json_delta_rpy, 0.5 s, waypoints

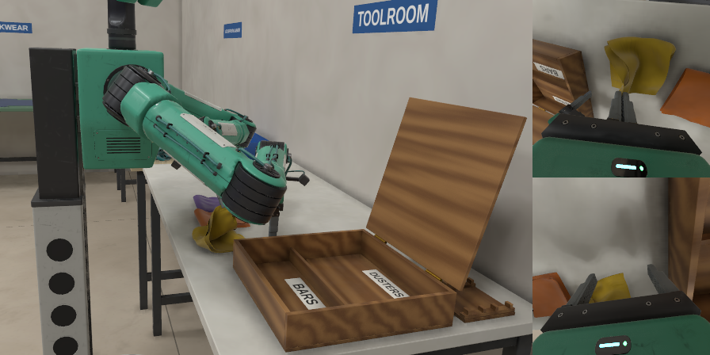R 415 -203 910, 0 9 -100, 0 -100 -9, 95. L 311 -129 964, 28 -33 -90, 5 94 -32, 2. Base. Camera 34 -1453 1378, 28 93 -24, 96 -28 4

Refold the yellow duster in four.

{"right": {"position": {"x": -13.1, "y": 2.3, "z": -9.6}, "rotation": {"roll": -1.3, "pitch": -0.3, "yaw": 0.0}, "grip": 0.56}, "left": {"position": {"x": -0.1, "y": 0.0, "z": 0.0}, "rotation": {"roll": -0.1, "pitch": 0.0, "yaw": 0.0}, "grip": 0.00}, "base": {"forward": 0.1, "left": 0.0, "turn_left": 0.0}}
